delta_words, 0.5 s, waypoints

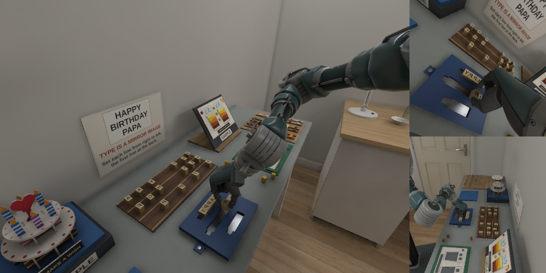R 63 440 397, 12 99 -8, -82 14 55, 9, tips 15 30 124, 15 62 125, 6 46 63, -10 42 56, -22 42 51. Base. Camera 1284, 0 49 87, 100 -1 0

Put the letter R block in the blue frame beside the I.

R right 1 down 5 away 2 ccw 1 tipleft 2 close 9t501511497i502490497m500500500r500500501l500500500 B500500500
